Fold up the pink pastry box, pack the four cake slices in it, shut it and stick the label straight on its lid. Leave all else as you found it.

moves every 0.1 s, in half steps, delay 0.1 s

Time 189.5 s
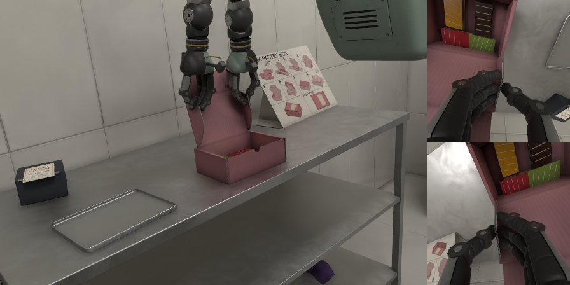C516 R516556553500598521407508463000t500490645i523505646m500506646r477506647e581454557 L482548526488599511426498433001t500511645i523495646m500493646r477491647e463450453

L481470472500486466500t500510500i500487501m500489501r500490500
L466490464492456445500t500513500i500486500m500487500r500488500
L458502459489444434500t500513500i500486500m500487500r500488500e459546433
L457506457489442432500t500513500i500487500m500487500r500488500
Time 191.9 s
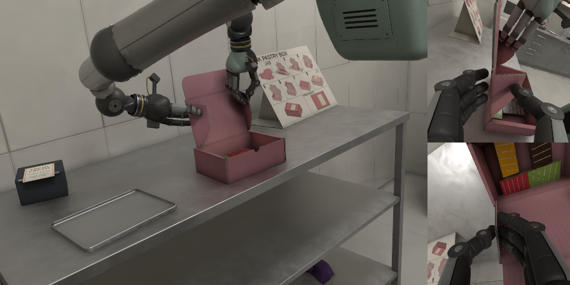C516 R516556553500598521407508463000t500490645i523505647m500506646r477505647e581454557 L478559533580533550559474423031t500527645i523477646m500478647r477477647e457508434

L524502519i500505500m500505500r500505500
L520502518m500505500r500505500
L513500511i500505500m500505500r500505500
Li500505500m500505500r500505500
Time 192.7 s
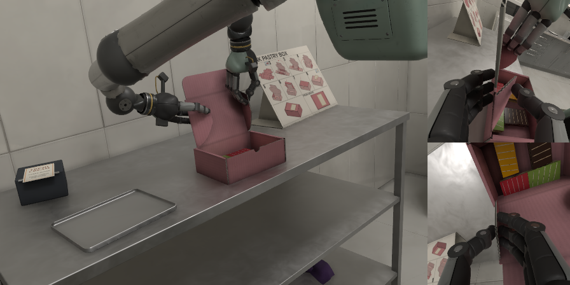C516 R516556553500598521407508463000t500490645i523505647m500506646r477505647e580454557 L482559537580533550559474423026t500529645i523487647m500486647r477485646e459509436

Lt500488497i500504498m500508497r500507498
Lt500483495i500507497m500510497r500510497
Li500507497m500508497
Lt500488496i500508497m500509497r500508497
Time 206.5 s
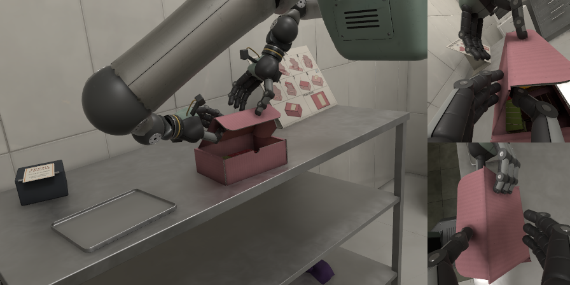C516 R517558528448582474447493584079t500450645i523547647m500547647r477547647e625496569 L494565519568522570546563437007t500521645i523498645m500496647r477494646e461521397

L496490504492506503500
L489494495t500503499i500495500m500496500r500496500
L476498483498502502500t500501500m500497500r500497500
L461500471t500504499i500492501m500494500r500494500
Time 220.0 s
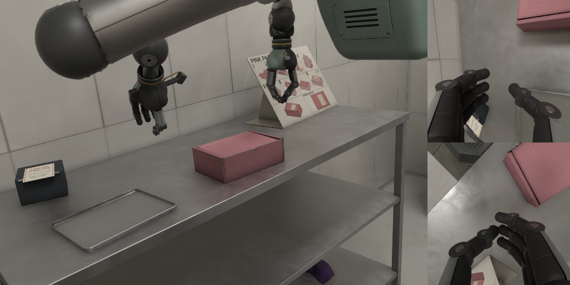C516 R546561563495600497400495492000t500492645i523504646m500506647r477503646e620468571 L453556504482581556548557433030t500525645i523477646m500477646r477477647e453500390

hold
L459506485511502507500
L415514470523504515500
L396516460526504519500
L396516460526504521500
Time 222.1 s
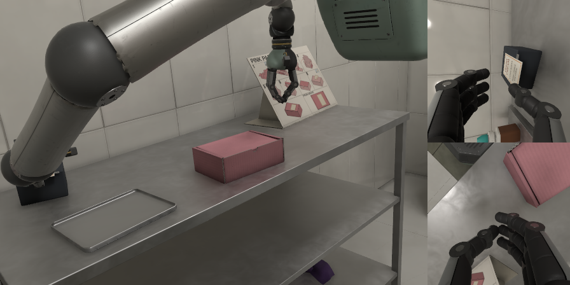C516 R546560563495600497400495492000t500492645i523504646m500506647r477502646e620468571 L384567482465524590509597478030t500525645i523477646m500477646r477477647e461507376

L504498502
L504498500
hold
hold
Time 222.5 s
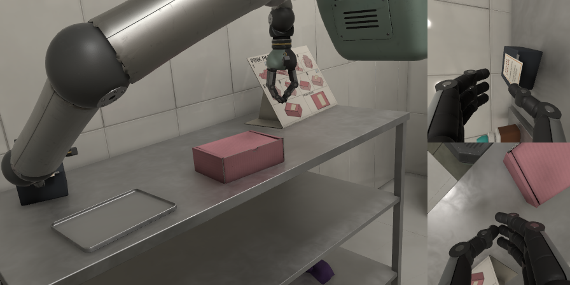C516 R546560563495600497400495492000t500492645i523504646m500506647r477502646e620468571 L384567483465524590509597478030t500525645i523477646m500477646r477477647e461507376

L495528509t500496500i500503500m500503500r500504500
L486556521t500498499i500500501m500501500r500501500
L483564528500502500500t500494499i500502500m500502500r500503500
L481550528t500498500i500502500m500502500r500502500
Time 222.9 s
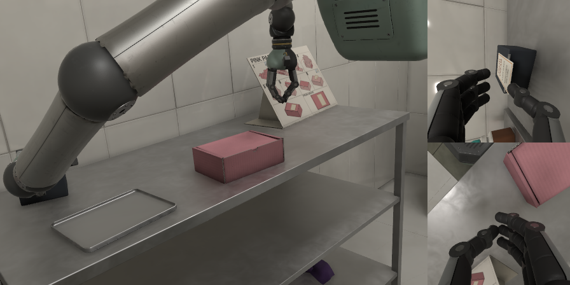C516 R546560563495600498400495492000t500492645i523504646m500506647r477502646e620468571 L381577486465524591509597478026t500522645i523478647m500479646r477479647e461516385

L487530527t500499500i500501500m500501500r500501500
L491510527t500495498i500503499m500503499r500503499
L491500527t500501500i500499500m500499500r500501500
L493500525t500497500i500502500m500502500r500502500
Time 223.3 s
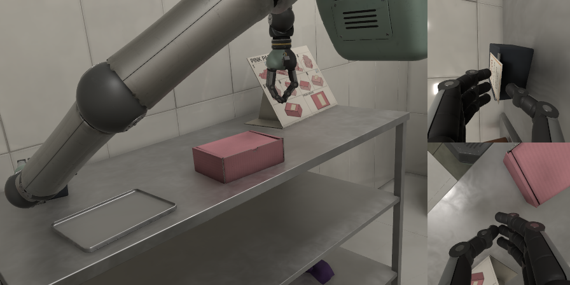C516 R546560563495600498400495492000t500492645i523504646m500506647r477502646e620468571 L378582493465524591509597478021t500519644i523480646m500481646r477481646e461520395

L498500516t500494498i500503499m500503499r500503499
Lt500491497i500505499m500505499r500505499
L502496498t500502501i500501500m500500501r500499500
Lt500503502m500499501r500500501
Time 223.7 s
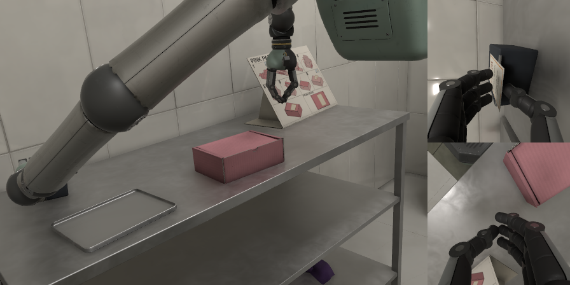C516 R546561563495600497400495492000t500492645i523504646m500506647r477502646e620468571 L377582495465524591509597478013t500514642i523483646m500483646r477484646e461521398

Lt500501502i500502501m500502501r500502501
Lt500498501i500503500m500504500
Lt500496500i500504500m500505500r500505500
Lt500496500i500504500m500505500r500505500
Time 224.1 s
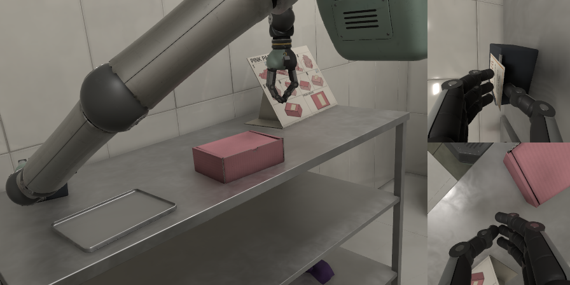C516 R546560563495600497400495492000t500492645i523504646m500506647r477502646e620468571 L377582495465524591509597478012t500515645i523485646m500486646r477486647e461521398

Lt500496500i500504500m500505500r500505500
Lt500496500i500504500m500505500r500505500
Lt500496500i500504500m500505500r500505500
Lt500496500i500504500m500505500r500505500
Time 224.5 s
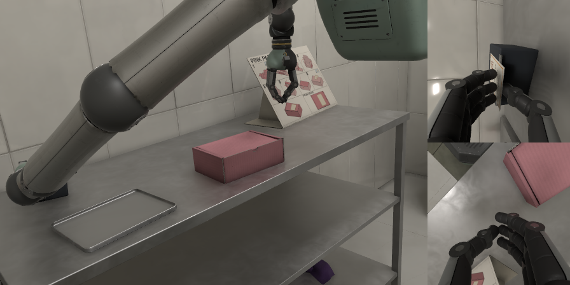C516 R546560563495600497400495492000t500492645i523504646m500506647r477502646e620468571 L377582495465524591509597478002t500511644i523489646m500491647r477492647e461521398

Lt500496500i500504500m500505500r500504500
Lt500498501i500504501r500501500
Lt500501500i500504500m500500499
Lt500497499i500500499m500502499r500503499
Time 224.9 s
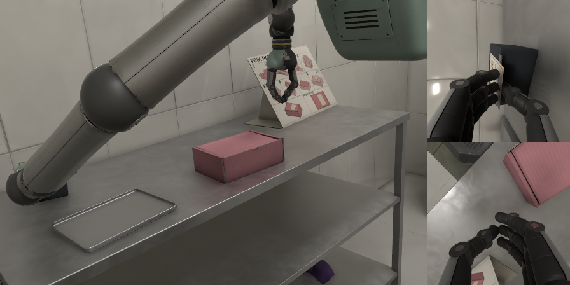C516 R546560563495600497400495492000t500492645i523504646m500506647r477502646e620468571 L377582494465524591509597478000t500510646i523493647m500493647r477493647e461521398

Lt500493496i500501498m500504498r500505498
Lt500488495i500503498m500506498r500507497
Lt500489495
hold
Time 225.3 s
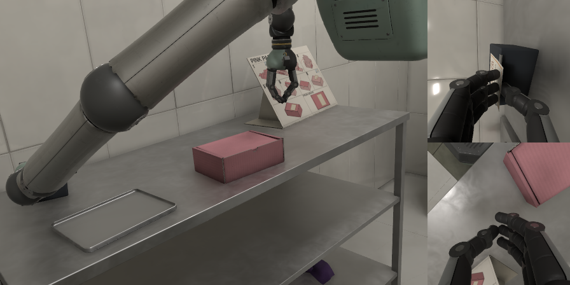C516 R546560563495600497400495492000t500492645i523504646m500506647r477502646e620468571 L377582495465524591508597478000t500509645i523493646m500494647r477494647e461521398

L504498498m500506497r500507497
hold
hold
R470506479e458484495 L504488496
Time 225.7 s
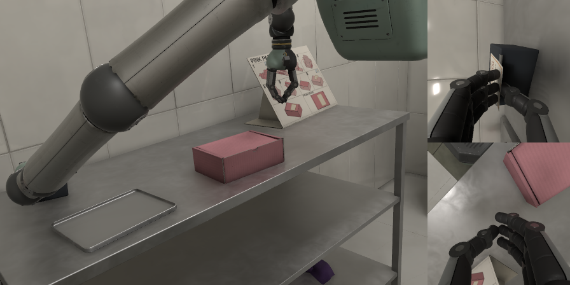C516 R546561563495600497400495492000t500492645i523504646m500506647r477502646e620468571 L377582495465524591508597478000t500508645i523493646m500494646r477494647e461521398

R438512459e421482489 L507478495m500506498
R427514452e409498484 L507470493
R432514456502502500500 L503458490i500502499m500508497
R461506473 L505444491r500502499
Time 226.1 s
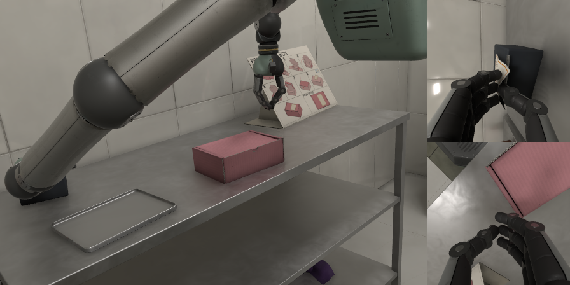C516 R531564554496600498400495493000t500492645i523504646m500506647r477502646e603467569 L377576493465524591509597478000t500506644i523496645m500493647r477499645e460517392

R491500491 L509434491
L517430494
L528436497i500501500r500501500e494456461
L556454504500498500500
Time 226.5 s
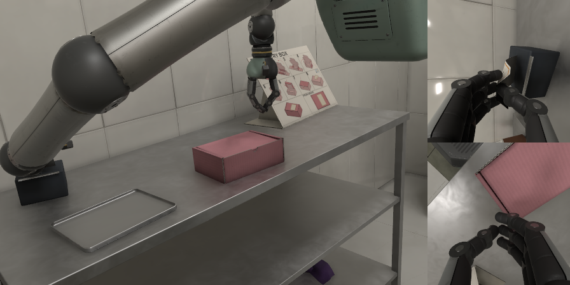C516 R530564553495600498400495493000t500492645i523504646m500506647r477502646e602467568 L381562492465524591509597477000t500506644i523496645m500493647r477500645e459508382

L583468511500496500500
L602486520500496500500
L610494524500496500500
L610498524500494500500m500510496r500501500
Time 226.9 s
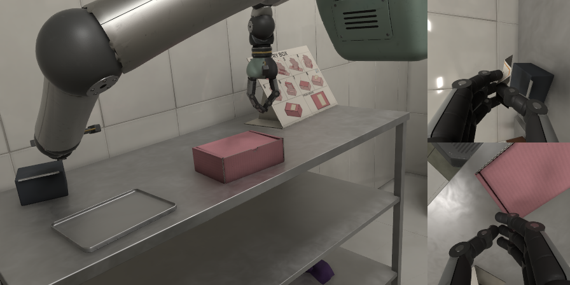C516 R530564552495600498400495493000t500492645i523504646m500506647r477502646e601467568 L401559496462525589510597477000t500506644i523497645m500493647r477500645e461503373

L608498524
L608500524502496502500
L608500524502496502500
L610500524500496500500e507526509
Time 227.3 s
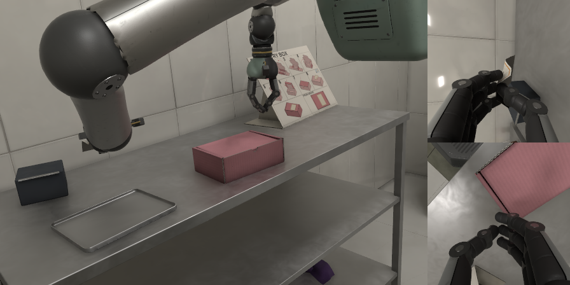C516 R530564553495600498400495493000t500492645i523504646m500506647r477502646e601467568 L424559501458524588510597478000t500506644i523497645m500493647r477501645e463505371

L610498524500494500500e508534515
L608498526
L610500526502496500500
L608498524502494500500
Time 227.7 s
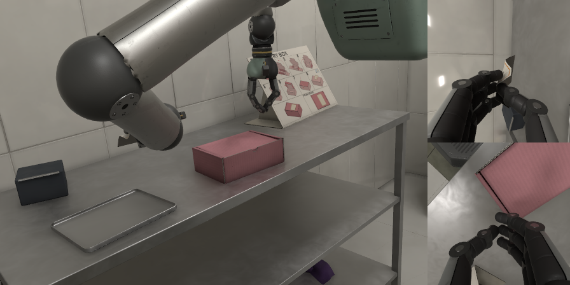C516 R530564553495600498400495493000t500492645i523504646m500506647r477502646e601467568 L447559507455524586511597479000t500506644i523497645m500493647r477501645e466514374

L608500524
L610500524500496502500
L608498524500494502500e553588550
L608498524500494500500e562588555
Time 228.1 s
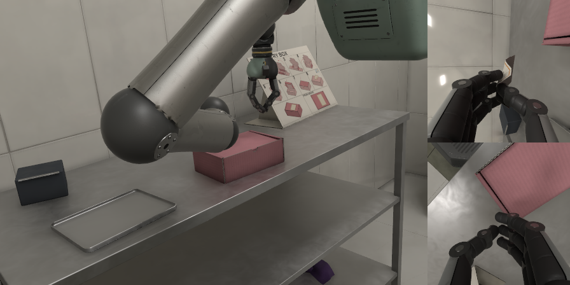C516 R530564553495600498400495493000t500492645i523504646m500506647r477502646e601467568 L471559512452524584512597479000t500506644i523497645m500493647r477501645e475532382

L608500524500496500500e578588557
L608500524502496502500e590584558
L606498524502494502500t500494498m500511496e600576561
L608498524500494502500e610568559
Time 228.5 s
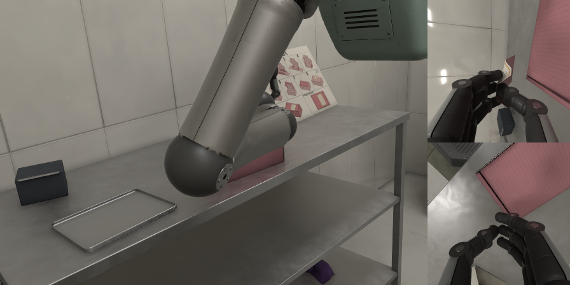C516 R530564553495600498400495493000t500492645i523504646m500506647r477502646e601467568 L494560518449524582513597480000t500506644i523497645m500493647r477501645e494550395

L610498524500496500500e636562541
L610500524500494500500e663550522
L598498521t500492497i500501500m500511495r500501500e659530514
L561498511502496502500e598512507
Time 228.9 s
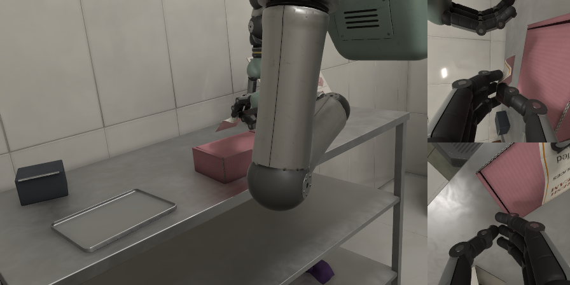C516 R530564553495600498400495493000t500492645i523504646m500506647r477502646e601467568 L517560523445525580514597479000t500506644i523497645m500493647r477501645e527561401

L520498502e532504504
hold
L496500498500502498500
Li500501500m500513495r500501500
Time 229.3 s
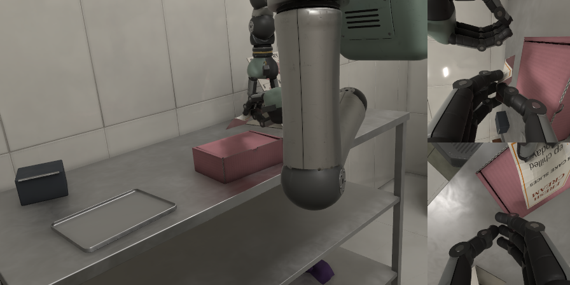C516 R530564553495600498400495493000t500492645i523504646m500506647r477502646e601467568 L519560524445524580514597480000t500506645i523498645m500493647r477502645e531561401

hold
L502500498
L498520496500496500500
L494538495500492500500
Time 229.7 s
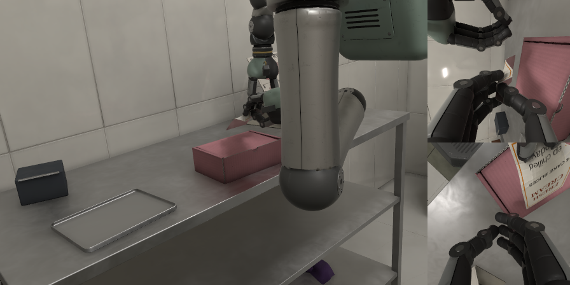C516 R530564553495600498400495493000t500492645i523504646m500506647r477502646e601467568 L519562523444524579514597480000t500506645i523498645m500493648r477502645e531561401

L496540498496494498500
L496536498491496493500
L498532498487498490500
L500526500483500488500
